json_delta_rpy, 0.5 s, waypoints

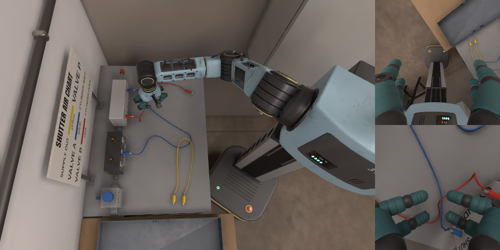R 127 -621 936, 2 2 -100, 90 -43 1, 24, tips 19 -20 109, 19 20 109, -19 20 109, -19 -20 109. L 411 -13 1366, 0 0 -100, 0 -100 0, 112, tips 19 66 131, 19 -66 131, -19 -66 131, -19 66 131. Base. Camera 444 -291 1847, -33 -15 -93, -56 83 6

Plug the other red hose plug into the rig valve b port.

{"right": {"position": {"x": -47.2, "y": 16.5, "z": 0.0}, "rotation": {"roll": 0.4, "pitch": 0.3, "yaw": -45.0}, "thumb": {"thumb_x": 0.0, "thumb_y": 0.5, "thumb_z": -0.7}, "index": {"index_x": 0.0, "index_y": -0.8, "index_z": 0.1}, "middle": {"middle_x": 0.0, "middle_y": -0.3, "middle_z": -0.2}, "ring": {"ring_x": 0.0, "ring_y": -0.3, "ring_z": 0.1}}, "left": {"position": {"x": -0.1, "y": 0.1, "z": 0.1}, "rotation": {"roll": 0.0, "pitch": -0.1, "yaw": 0.0}}, "base": {"forward": -0.1, "left": 0.2, "turn_left": 0.0}}
